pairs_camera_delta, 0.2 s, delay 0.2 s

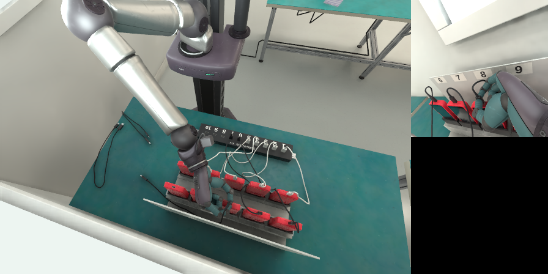R 74 191 523, 82 52 25, -36 80 -48, 0, tips 18 36 106, 19 53 108, 7 45 63, -10 42 56, -21 42 51. Base. Camera 754, -6 -45 -89

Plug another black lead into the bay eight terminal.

position x=-1 y=+2 z=+4 rotation rx=+2.8 ry=+1.6 rz=-0.2 thumb thumb_x=+2 thumb_y=+14 thumb_z=-8 index index_x=+3 index_y=-13 index_z=-9 middle middle_x=+0 middle_y=+0 middle_z=+0 ring ring_x=-1 ring_y=-1 ring_z=+0 little little_x=+0 little_y=+0 little_z=+0 | base forward=+0 left=+0 turn_left=+0.0
